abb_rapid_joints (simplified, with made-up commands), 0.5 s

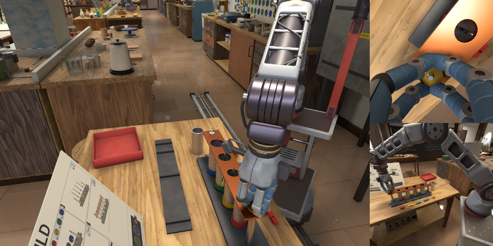R joints -10 46 71 0 63 -166, 941 119 147, 0 0 -100, -100 8 0, 0, tips 20 -2 145, 18 6 147, -18 2 145, -18 -6 146. Torso joints 445. Base. Camera 1343 219 572, -71 -51 -48, -57 82 -2
MoveAbsJ [-9.9,45.8,70.9,0.2,63.4,-165.6], v10, fine, tool0;
g_MoveTo 0.0;
Set_thumb [19.8,-2.1,145.1];
Set_index [18.4,5.7,146.8];
Set_middle [-18.4,2.2,145.3];
Set_ring [-18.4,-5.7,146.3];
Set_torso [445.1];
Set_base [0.0,0.0,0.0];

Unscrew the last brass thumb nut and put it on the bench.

MoveAbsJ [-9.9,45.7,70.9,0.0,63.3,-166.3], v10, fine, tool0;
Set_thumb [18.4,5.5,140.9];
Set_index [18.4,-11.7,137.2];
Set_middle [-18.4,-11.3,137.9];
Set_ring [-18.4,10.9,137.8];
